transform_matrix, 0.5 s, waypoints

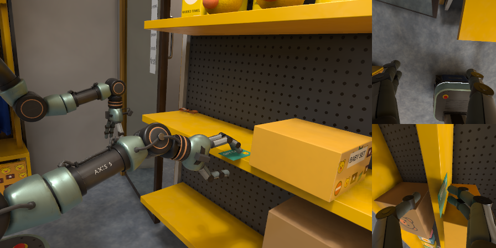R 596 -364 660, 92 -19 -33, 32 -7 94, 53, tips 0 -36 145, 12 35 146, -12 35 146. L 544 238 537, 0 0 -100, 0 -100 0, 126, tips 0 75 145, 12 -74 147, -12 -74 147. Camera 103 -757 924, 62 74 -27, 77 -63 7
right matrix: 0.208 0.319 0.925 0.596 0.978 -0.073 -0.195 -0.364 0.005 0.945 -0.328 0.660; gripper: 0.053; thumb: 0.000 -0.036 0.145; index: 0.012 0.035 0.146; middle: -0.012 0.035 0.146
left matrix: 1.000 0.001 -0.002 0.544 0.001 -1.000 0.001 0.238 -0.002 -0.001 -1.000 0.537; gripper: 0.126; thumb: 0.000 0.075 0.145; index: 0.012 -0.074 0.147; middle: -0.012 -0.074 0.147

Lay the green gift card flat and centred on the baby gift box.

right matrix: 0.207 0.174 0.963 0.580 0.978 -0.035 -0.204 -0.366 -0.002 0.984 -0.178 0.675; gripper: 0.037; thumb: 0.000 -0.026 0.145; index: 0.012 0.028 0.146; middle: -0.012 0.027 0.146
left matrix: 1.000 0.001 -0.002 0.544 0.001 -1.000 0.001 0.237 -0.002 -0.001 -1.000 0.537
